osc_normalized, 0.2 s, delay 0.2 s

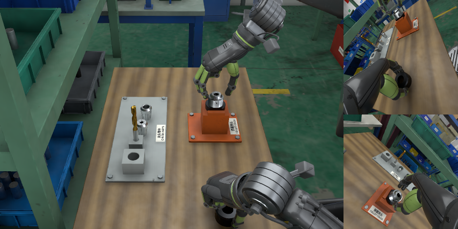R 395 134 124, 1 1 -100, 86 51 1, 44, tips 15 17 124, 23 76 125, 7 76 125, -10 40 66, -21 39 59. L 277 403 20, 0 0 -100, -77 64 -1, 42, tips 15 -18 124, 24 -75 125, 6 -75 125, -10 -42 56, -22 -42 51. Base. Camera 191 888 655, 32 -72 -62, -92 -40 0

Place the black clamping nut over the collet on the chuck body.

[0.010, -0.010, 0.075, 0.000, 0.000, 0.000, 0.09, 0.000, 0.000, 0.000, 0.000, 0.000, 0.000, 0.000, 0.000, 0.000, 0.000, 0.000, 0.000, 0.000, 0.000, 0.000, 0.002, -0.008, 0.080, 0.000, 0.000, 0.000, 0.43, 0.000, 0.000, 0.000, 0.000, 0.000, 0.000, 0.000, 0.000, 0.000, 0.000, 0.000, 0.000, 0.000, 0.000, 0.000, 0.000, 0.000, 0.000]
